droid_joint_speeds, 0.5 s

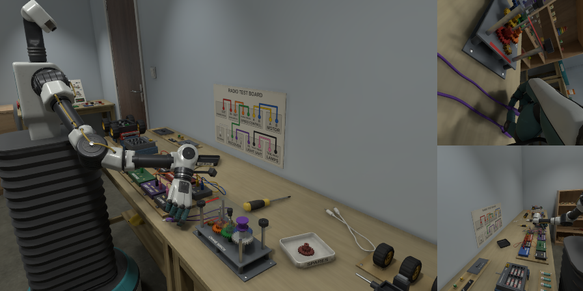R joints 10 50 65 13 -102 83, 250 -684 8, -35 13 -93, -35 -94 0, 0, tips 15 37 105, 19 57 108, 7 44 65, -10 40 58, -21 41 53. Torso joints 341. Base. Camera -89 -1446 533, 53 79 -31, 83 -56 -3

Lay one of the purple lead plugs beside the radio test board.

[-0.04, 0.06, 0.09, 0.07, -0.06, 0.02, 1.00, -0.002, -0.012, 0.010, -0.003, 0.012, 0.010, 0.000, 0.001, -0.002, -0.002, 0.003, -0.004, -0.001, 0.001, -0.002, 0.000, 0.000, 0.000, 0.000]
